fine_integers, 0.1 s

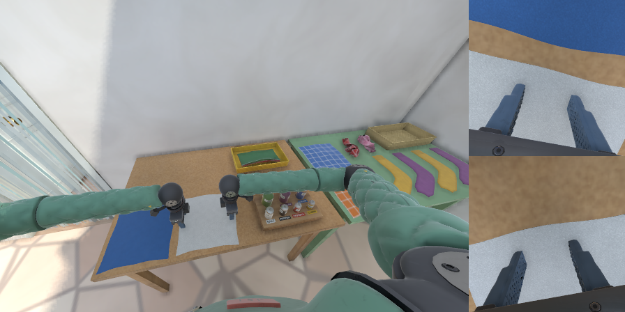R 515 -79 44, 0 -1 -100, -100 4 0, 51. L 524 146 42, 1 0 -100, 100 -5 1, 51. Base. Head -12 42. Camera 144 -16 755, 72 -15 -68, -21 -98 0
51475,-7935,4429,21712,-22675,95,5094,52416,14602,4237,22667,21663,48,5109,0,0,0,-2096,7339

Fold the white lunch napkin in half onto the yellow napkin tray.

51469,-7978,2498,21727,-22683,96,5094,52510,14544,2396,22656,21651,57,5109,-1,1,-1,-2100,7338
